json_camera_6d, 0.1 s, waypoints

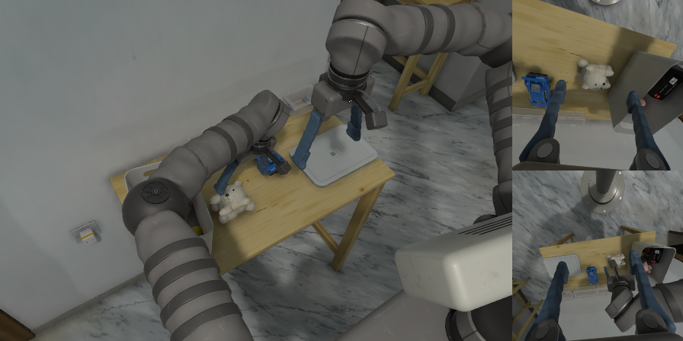R 139 -47 761, -4 61 79, -84 41 -36, 124. L -38 21 1018, -24 56 79, -79 36 -50, 124. Camera 993, 4 -61 -79
{"right": {"position": [0.139, -0.047, 0.761], "rotation": [0.547, 0.675, -0.495, -0.836, 0.413, -0.361], "gripper": 0.124}, "left": {"position": [-0.038, 0.021, 1.018], "rotation": [0.566, 0.743, -0.358, -0.789, 0.360, -0.498], "gripper": 0.124}}

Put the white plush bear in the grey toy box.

{"right": {"position": [0.139, -0.047, 0.761], "rotation": [0.548, 0.675, -0.495, -0.836, 0.413, -0.362], "gripper": 0.124}, "left": {"position": [-0.038, 0.019, 1.034], "rotation": [0.575, 0.747, -0.334, -0.777, 0.370, -0.509], "gripper": 0.124}}
